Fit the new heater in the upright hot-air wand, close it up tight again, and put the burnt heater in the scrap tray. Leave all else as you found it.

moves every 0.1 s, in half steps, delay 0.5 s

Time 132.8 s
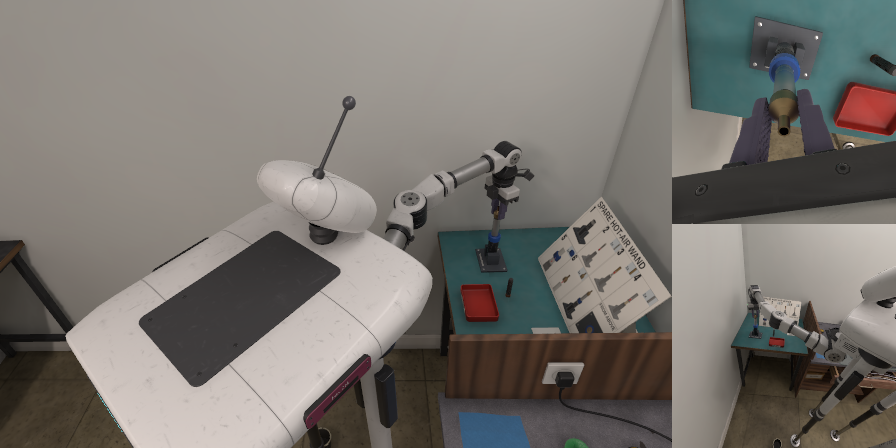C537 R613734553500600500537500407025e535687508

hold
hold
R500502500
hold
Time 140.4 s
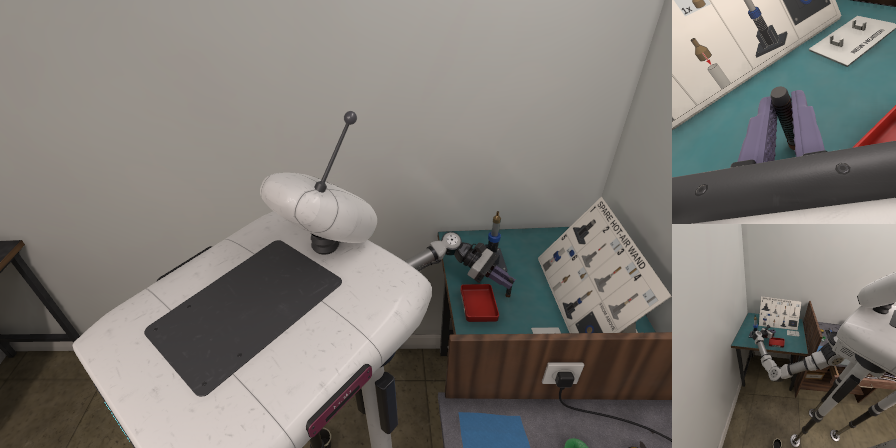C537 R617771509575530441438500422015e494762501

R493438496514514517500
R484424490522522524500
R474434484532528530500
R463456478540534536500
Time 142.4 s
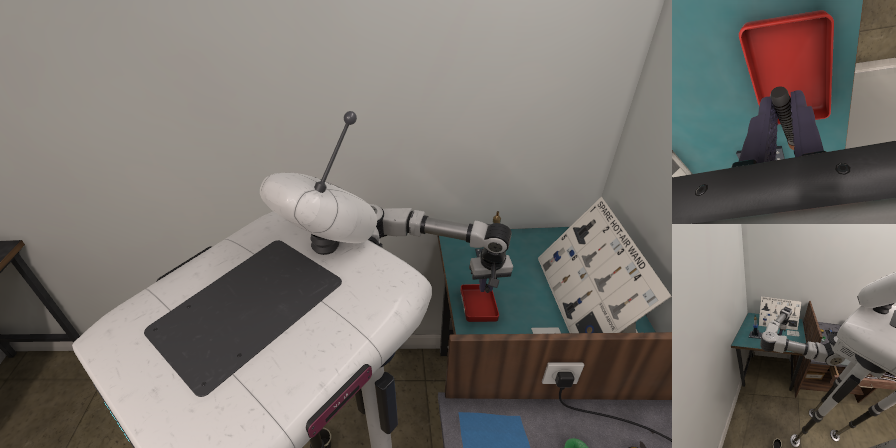C537 R592763496500599516400500500014e507703518

R497526503
R494552506
R494560506
R496548504
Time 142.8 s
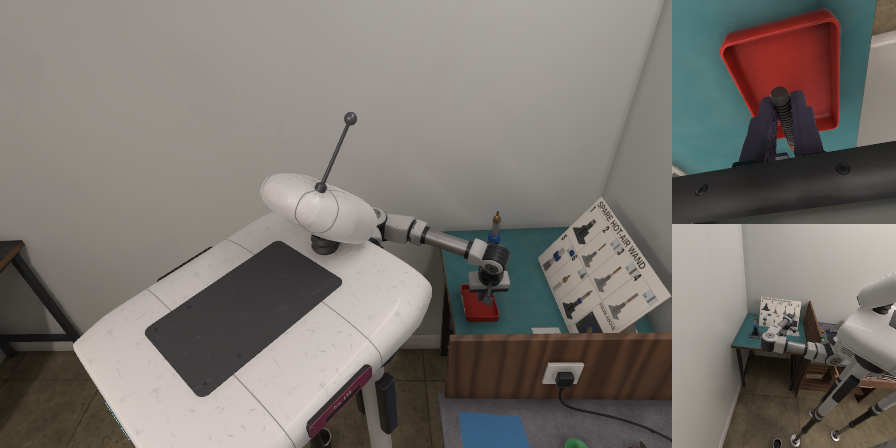C537 R591772496502597525400500506014e508706518

R499526501
R499510499
hold
R500500500
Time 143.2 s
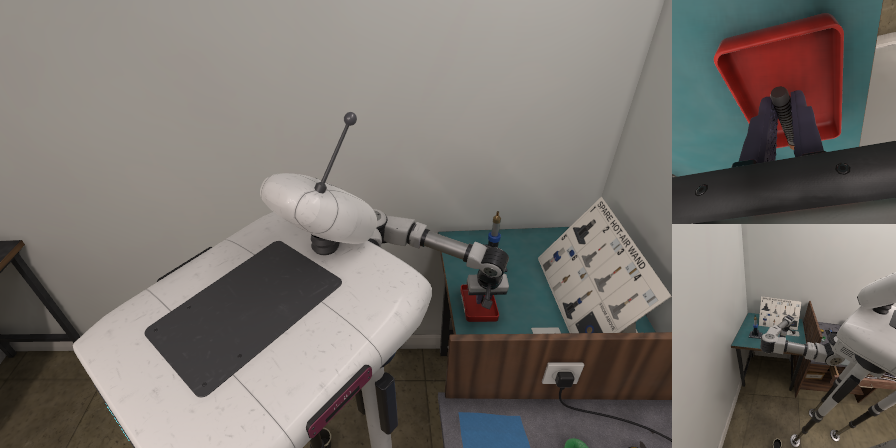C537 R591777497501597525400500506014e507708518

R500500500500500500520
hold
hold
hold
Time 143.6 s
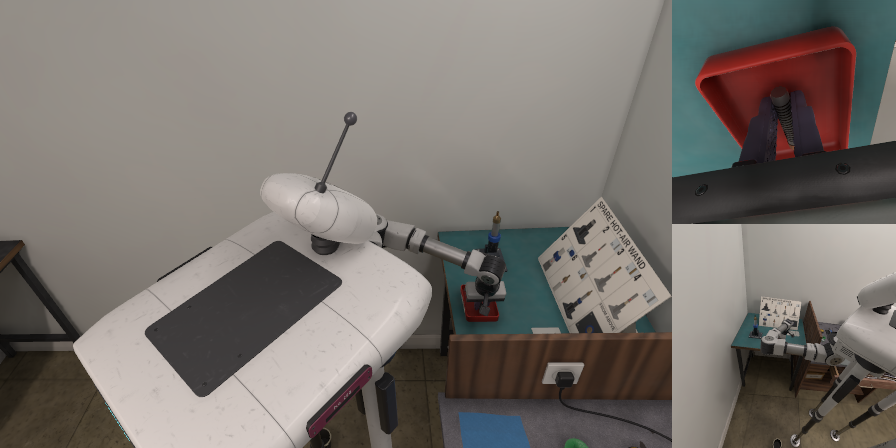C537 R590784497502597525400500506014e507711518

hold
hold
R500496500
R500478500
R500456500
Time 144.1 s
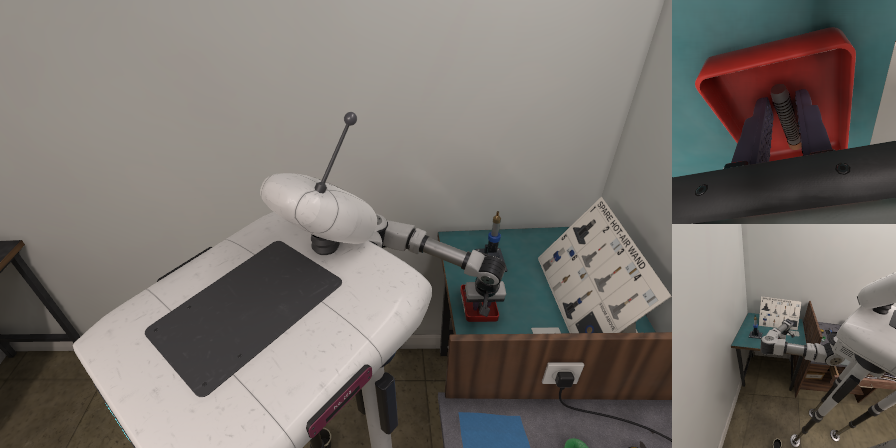C537 R590784497502597525400500506029e507711518

R497434500497500500500
R493418499494500500500e486468500
R484414499489500500500e475472501
R473416499484500502500e463472501
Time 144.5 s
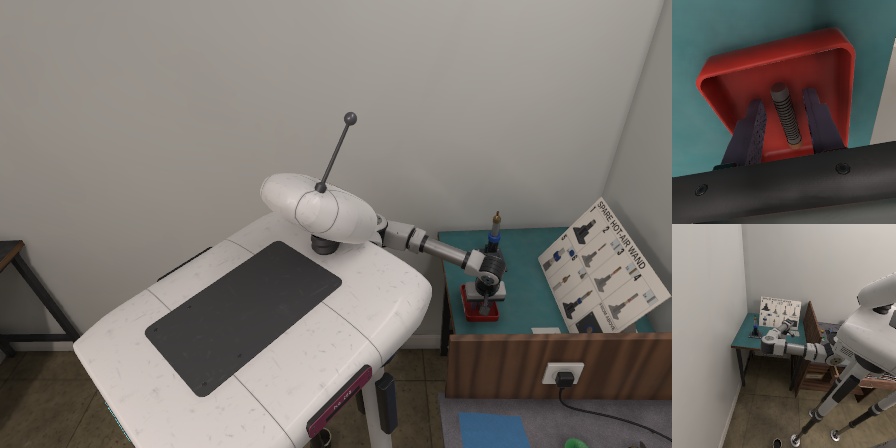C537 R590783497502597525400500506034e507711518

R462420497477500503500e452480501
R457422495473500502500
R463436498476500502500
R473452496482500502500
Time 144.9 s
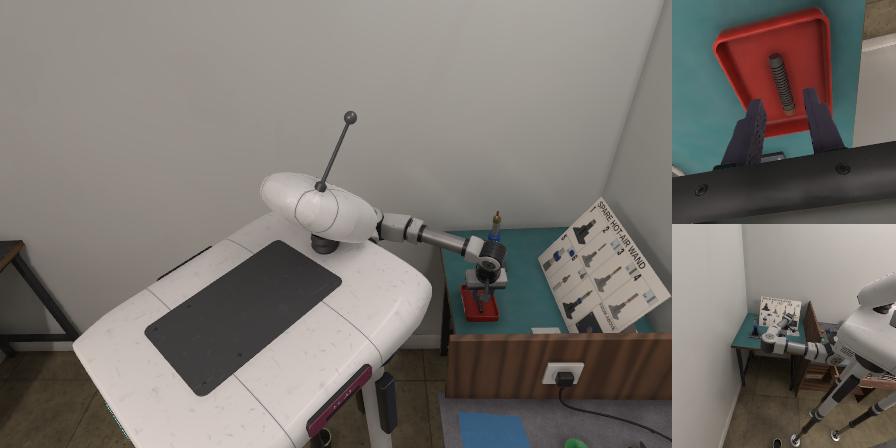C537 R588766497502598521400501506034e503704518

R486474497490500502500
hold
hold
hold
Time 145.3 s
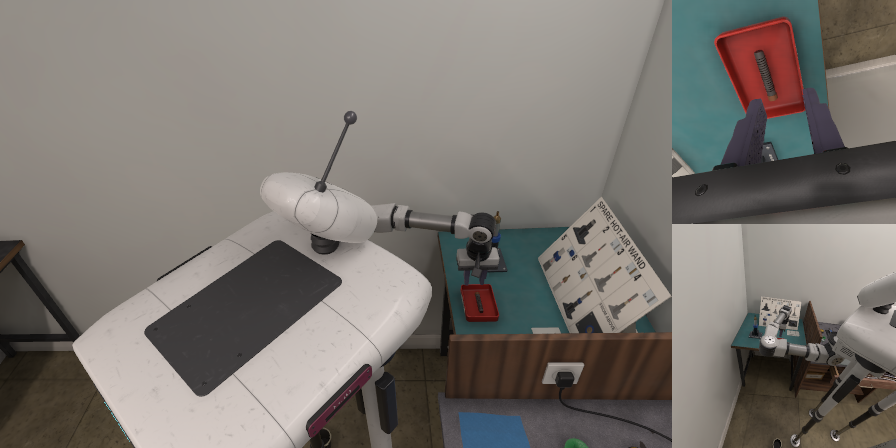C537 R580750496501600504400501506034e493700518

hold
hold
hold
hold
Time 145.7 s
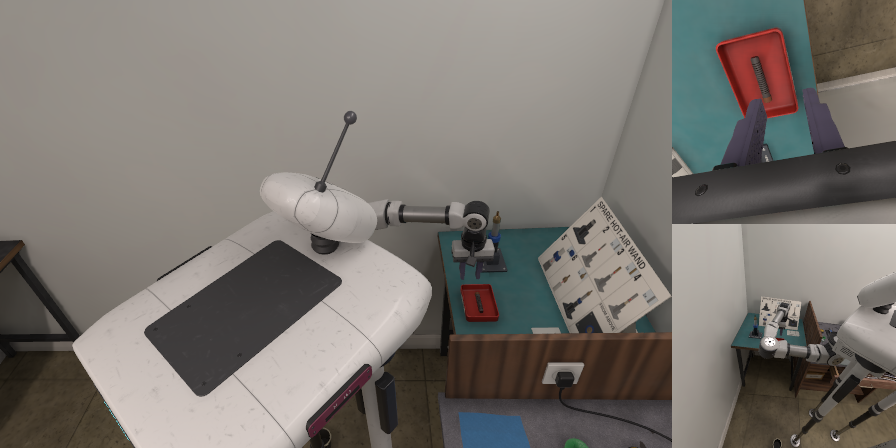C537 R578746496500600500400500506034e491700518

hold
hold
hold
hold
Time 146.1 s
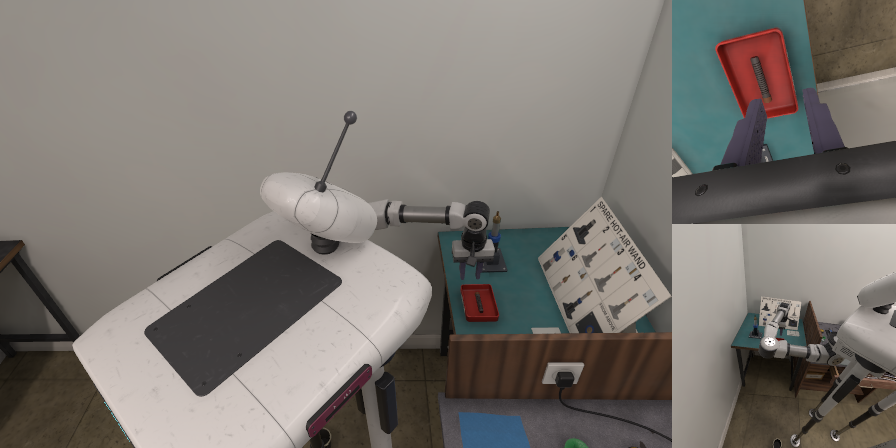C537 R579746496500600500400500506034e491700518

hold
hold
hold
hold
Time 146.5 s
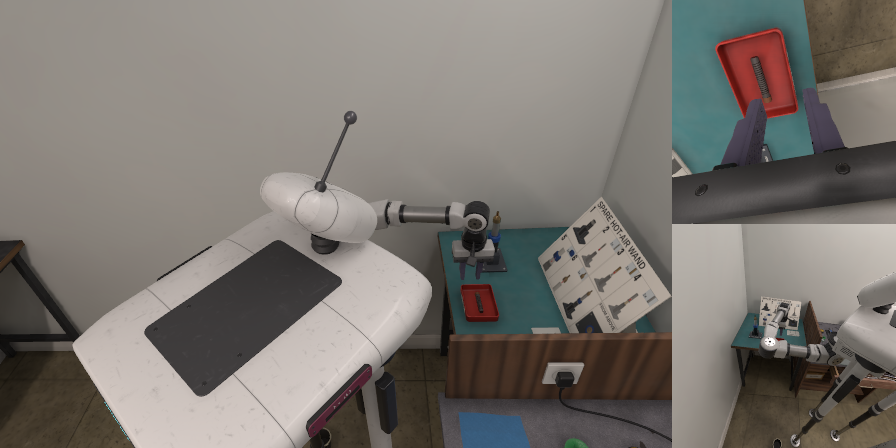C537 R579746496500600500400500506034e491700518

done
